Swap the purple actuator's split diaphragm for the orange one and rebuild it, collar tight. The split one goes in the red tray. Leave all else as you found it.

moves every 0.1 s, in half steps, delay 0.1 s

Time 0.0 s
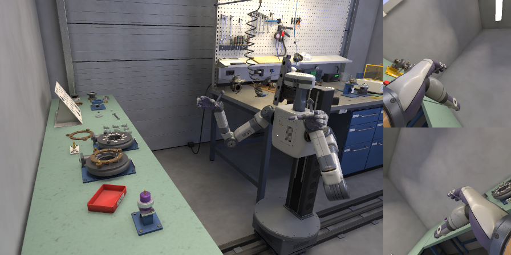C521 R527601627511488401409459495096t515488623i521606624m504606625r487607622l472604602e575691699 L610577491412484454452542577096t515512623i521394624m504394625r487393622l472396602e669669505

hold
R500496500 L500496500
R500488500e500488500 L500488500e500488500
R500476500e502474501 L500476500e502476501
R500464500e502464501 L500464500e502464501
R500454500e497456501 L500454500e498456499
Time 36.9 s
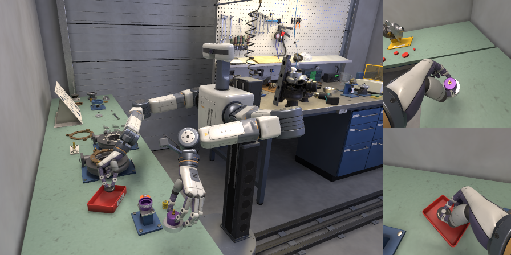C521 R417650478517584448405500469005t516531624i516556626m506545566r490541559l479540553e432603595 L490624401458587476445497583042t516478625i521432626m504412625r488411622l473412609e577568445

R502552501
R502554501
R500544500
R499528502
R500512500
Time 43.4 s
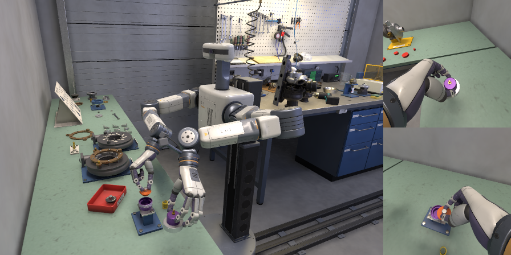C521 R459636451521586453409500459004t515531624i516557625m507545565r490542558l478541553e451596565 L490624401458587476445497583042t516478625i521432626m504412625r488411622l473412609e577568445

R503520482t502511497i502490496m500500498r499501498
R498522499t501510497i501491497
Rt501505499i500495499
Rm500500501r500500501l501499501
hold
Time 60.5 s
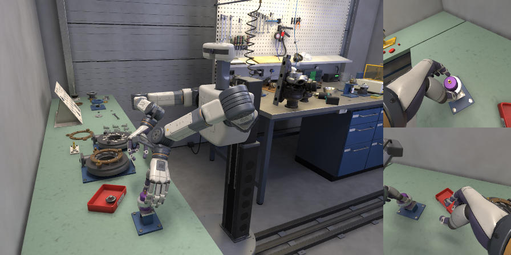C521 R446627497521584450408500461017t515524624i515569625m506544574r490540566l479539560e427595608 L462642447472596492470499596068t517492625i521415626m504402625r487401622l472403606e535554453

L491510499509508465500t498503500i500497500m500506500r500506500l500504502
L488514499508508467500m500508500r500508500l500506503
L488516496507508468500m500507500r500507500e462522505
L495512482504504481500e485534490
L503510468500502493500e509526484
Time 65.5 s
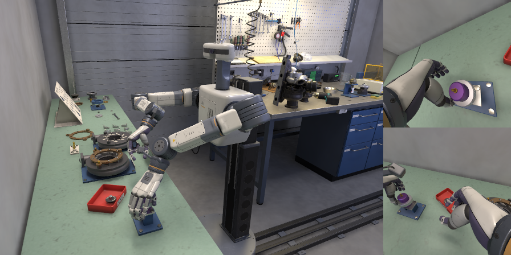C521 R446627496521584450408500461017t515524624i515569625m506544574r490540566l479539560e427595608 L460647435501600500557500582070t506497623i521411626m504412625r488411622l472409609e548561447

L459498489499510502500t508494501
L457500502501510503500t509496501
L457502516502510501500t510500501
L462502530500510500500t510503501
L470502540499510502500t511506501
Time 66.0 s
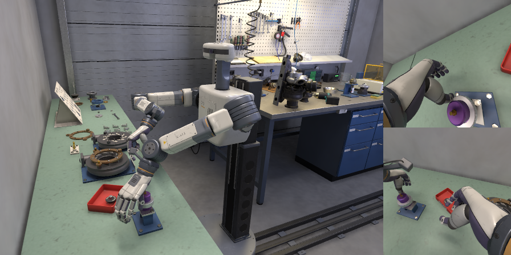C521 R446627496521584450408500461017t515524624i515569625m506544574r490540566l479539560e427595608 L449647433501600500565500576059t509485624i521411626m504412625r488411622l472409609e541561448

L483502549501510503500t513510501
L500504553500510500500t511514500
L516504547500510500500t506517500
L529502535500508500500t500518499
L538502519500510500500t496514499
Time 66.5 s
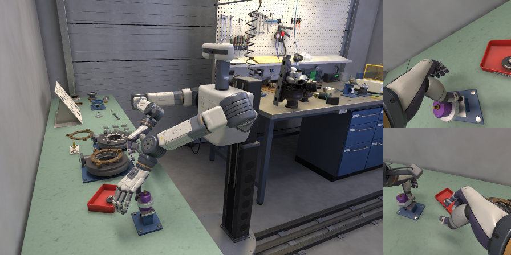C521 R445627497521584450408500461017t515524624i515569625m506544574r490540566l479539560e427595608 L448647445500600500573500569066t527493625i521411626m504412625r488411622l472409609e539560449

L542504510500510500500t495511499
L539502496500512500500t493506499
L535502485502510501500t492501500
L531502497502506501500t491497500
L530502516t489494501
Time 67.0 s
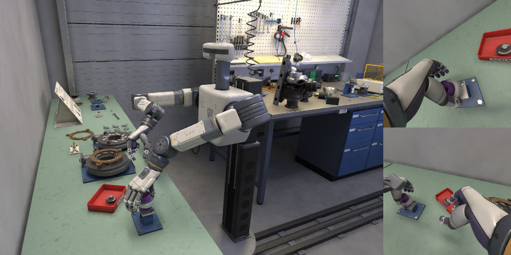C521 R446627497521584450408500461017t515524624i515569625m506544574r490540566l479539560e427595608 L458647445500600500578500563077t520504623i521411626m504412625r488411622l472409609e550561446

L517502517500502500500t492493501
L506500509t498494501
hold
Lt502497500
Lt501495500i500505500m500506500r500506500l501506501
Lt501489500i500511500m500512500r500512500l501513501
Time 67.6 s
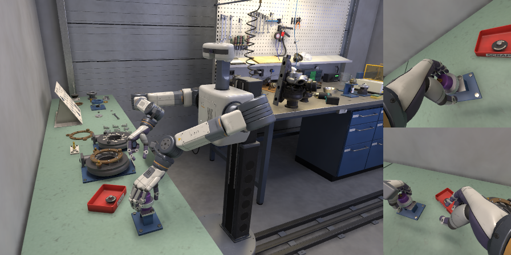C521 R446627497521584450408500461017t515524624i515569625m506544574r490540566l479539560e427595608 L460647448500600500579500562068t515495624i521412626m504412625r488411622l472409609e552561446

L500498500t500488500i500511500m500512500r500512500l500512500
Lt500490500i500505500m500505500r500505500l500503499
L500498500i500504499m500502499r500503500l500501500
Lt502473495i499513498m500507498
Lt504457487i499523495m500512496
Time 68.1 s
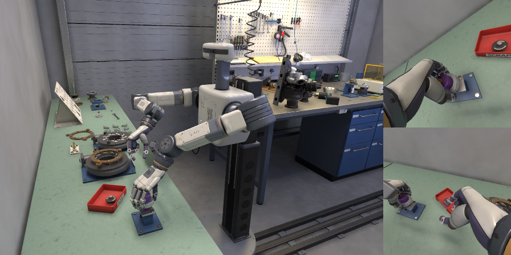C521 R446627497521584450408500461017t515524624i515569625m506544574r490540566l479539560e427595608 L460647448500600500579500562053t515488625i521419625m504420626r488424622l473422609e552561446

Lt504453484i499525495m500514496
Lt505453483i499529493m501517495r500502500l500502500
Lr500503500l500503500
Lt505455484i499528494m501517496
Lt505459487i499525495m501516496
Lt504464490i499522496m501514497
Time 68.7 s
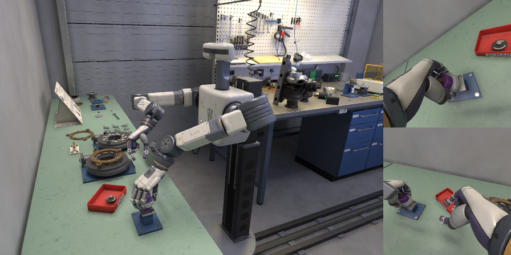C521 R446627497521584450408500461017t515524624i515569625m506544574r490540566l479539560e427595608 L460647448500600500579500562051t515486625i522419625m504420625r488427622l473425610e552561446

L498498499500508500500t503468492i499520497m500513497e507508497
L498498499500518500500t503471493i499518497m500512497
L498498499500526500500t502473495m501511498
L497498501500534500500t500474495i499517498m501510498
L496498502500540500500t498471493i500519497m501510498
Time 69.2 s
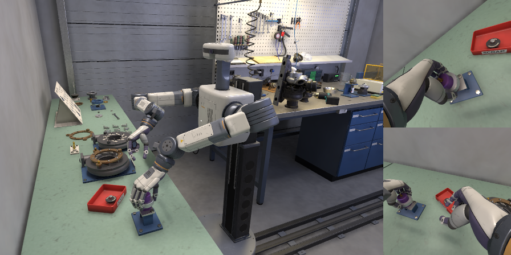C521 R446627497521584450408500461017t515524624i515569625m506544574r490540566l479539560e427595608 L460647447501600500588499547051t519487625i520419625m503422625r488427622l473425610e556563445

L498498503500544500500t497467492i500520497m501510498
L501498503500548500500t497461489i500523496m502512497
L498498503501548503500t497457486i500526494m502513496
L498498503501536503500m502514496
L499500502500500500500t494458486
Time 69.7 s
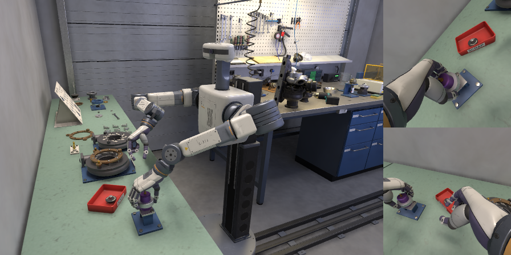C521 R446627496521584450408500461017t515524624i515569625m506544574r490540566l479539560e427595608 L460647447500600500599500511050t523486624i518419625m503423625r488427622l473425610e559564445

Lt491458487m502513497
hold
L499500502t492458486
hold
Lt493459487i501526495m502513497
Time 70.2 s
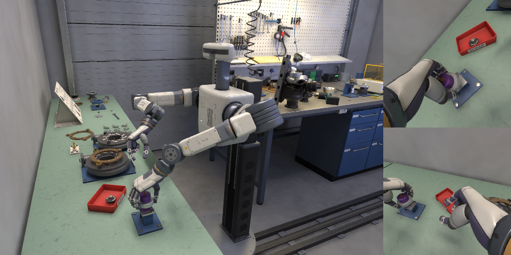C521 R446627497521584450408500461017t515524624i515569625m506544574r490540566l479539560e427595608 L460647447500600500598500517050t521486625i519419625m503422625r488427622l473425610e558563445

Lt494480497i501512499m501506499
L499498502t500501500i500499500m500499500
Lt500502500i500498500m500498500r500497500l500497500
L501498503t500504500i500496500m500496500r500495500l500495500
Lt497511499i500488500m500489500r500485500l500487500
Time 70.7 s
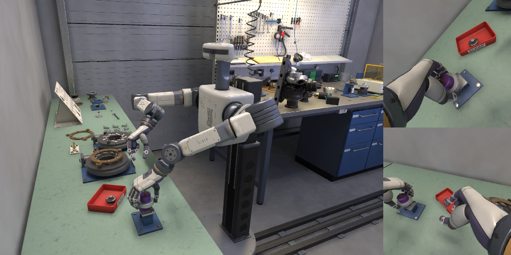C521 R446627497521584450408500461017t515524624i515569625m506544574r490540566l479539560e427595608 L460647447500600500599500516057t521490625i519417625m503420626r488425622l473422610e558563445

Lt495514499i501487500m501488500r500484500l500486499
L501498498t495508500i502494500r500487500
L500496500t497501500i502501500l500495498
L500482500499500502500
L502462501495500507500t499498500e524500500
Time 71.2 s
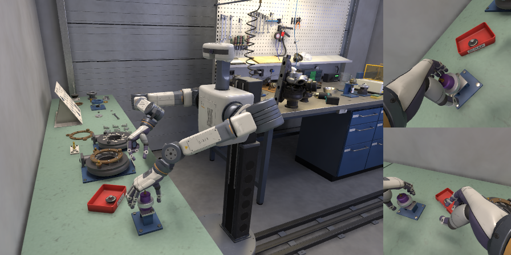C521 R446627497521584450408500461017t515524624i515570625m506544574r490540566l479539560e427595608 L460645447500600500599500516077t516500624i521407626m504408626r487408622l473409609e559562445

L504436501492500512500e542498502
L508416498487500515500e553496505
L522414482485500519500e574516502
L541426458482500522500e596554498
L554448443482500522500
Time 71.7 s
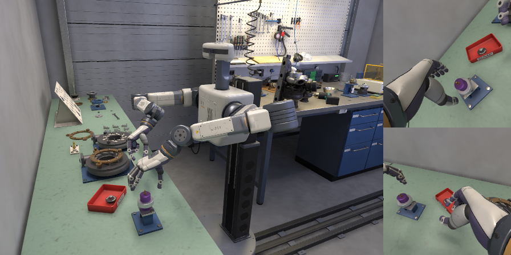C521 R446627497521584450408500461017t515524624i515569625m506544574r490540566l479539560e427595608 L465625442484598487597518515077t515499624i521408626m504408626r487407622l473409609e577567446

L560464437485500521500
L559472439486500520500
L556476439485500519500e546694522
L551478443486500517500e521652529
L543484455489500512500
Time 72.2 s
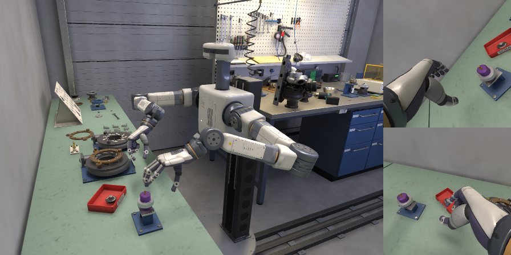C521 R446627497521584450408500461017t515524624i515569625m506544574r490540566l479539560e427595608 L479616426466590474592538511077t515499624i521408626m504408626r487407622l473409609e594610450

L528490473493500507500
L514496487
hold
hold
hold
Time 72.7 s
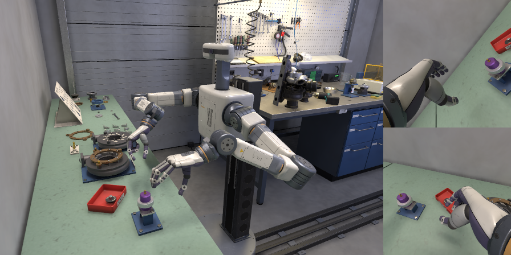C521 R446627497521584450408500461017t515524624i515570625m506544574r490540566l479539560e427595608 L483615422463588472591541510077t515499624i521408626m504408626r487407622l473409609e595617452

hold
hold
hold
hold
hold
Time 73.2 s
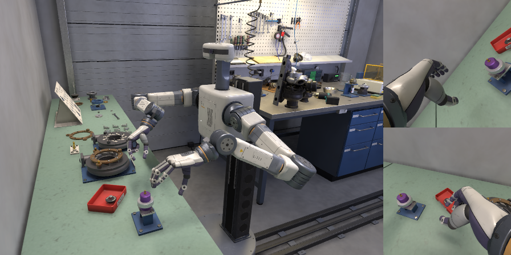C521 R446627497521584450408500461017t515524624i515569625m506544574r490540566l479539560e427595608 L483615422463588472591541510077t515499624i521408626m504408626r487407622l473409609e595617452

hold
hold
hold
hold
hold
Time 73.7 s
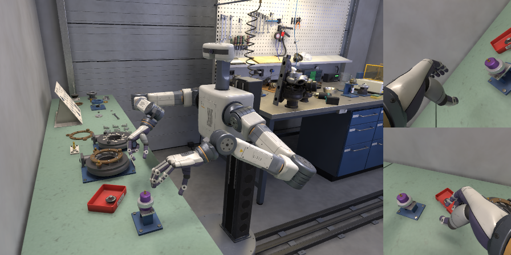C521 R446627497521584450408500461017t515524624i515570625m506544574r490540566l479539560e427595608 L483615422463588472591541510077t515499624i521408626m504408626r487407622l473409609e595617452

done
